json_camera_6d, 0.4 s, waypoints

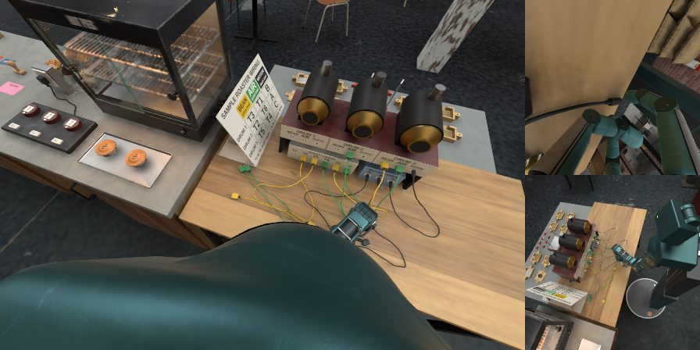R 230 303 788, -42 84 35, -43 15 -89, 42, tips 0 30 107, 25 15 152, -25 15 152. Base. Head 19 60. Camera 852, 0 -50 -87
{"arm": {"position": [0.230, 0.303, 0.788], "rotation": [0.799, 0.523, -0.298, -0.432, 0.154, -0.889], "gripper": 0.042, "thumb": [0.000, 0.030, 0.107], "index": [0.025, 0.015, 0.152], "middle": [-0.025, 0.015, 0.152]}, "base": [0.000, 0.000, 0.000], "head": [0.334, 1.052]}

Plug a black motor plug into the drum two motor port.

{"arm": {"position": [0.229, 0.307, 0.797], "rotation": [0.798, 0.524, -0.297, -0.432, 0.154, -0.888], "gripper": 0.042, "thumb": [0.000, 0.030, 0.107], "index": [0.025, 0.015, 0.152], "middle": [-0.025, 0.015, 0.152]}, "base": [0.000, 0.000, 0.000], "head": [0.334, 1.052]}
